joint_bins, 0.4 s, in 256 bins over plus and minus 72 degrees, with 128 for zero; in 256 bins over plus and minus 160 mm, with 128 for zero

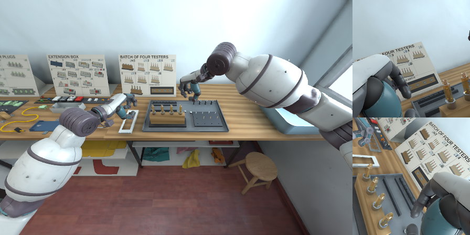R joints 100 43 -63 111 66 -72 23, 736 -62 180, 1 1 -100, 77 64 1, 4, tips 24 41 133, 27 76 135, 9 54 93. L joints 39 42 -7 128 37 -50 32, 703 218 134, 45 -40 -80, -85 7 -52, 10, tips 24 -36 133, 26 -80 135, 9 -54 92. Torso joints 392. Base. Head 0 45. Camera 231 0 545, 71 0 -71, 0 -100 0

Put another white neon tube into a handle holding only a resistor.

119 139 129 125 131 140 114 9 128 128 128 128 128 128 128 128 128 128 128 128 128 128 128 128 22 128 128 128 128 128 128 128 128 128 129 128 128 128 128 128
